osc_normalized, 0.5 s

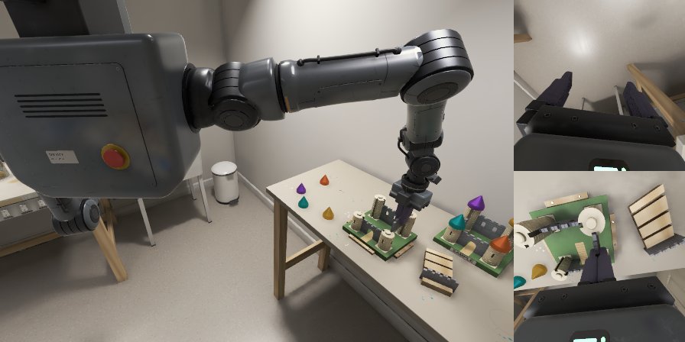R 177 -731 973, -1 1 -100, -82 -57 0, 5. L 419 348 876, 0 0 -100, 0 100 0, 94. Base. Camera -437 -318 1515, 86 6 -51, 5 -100 -3

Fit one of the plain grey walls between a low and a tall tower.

[0.000, 0.000, -0.293, 0.000, 0.000, 0.000, 0.99, 0.000, 0.000, 0.000, 0.000, 0.000, 0.000, -1.00, 0.000, 0.000, 0.000]
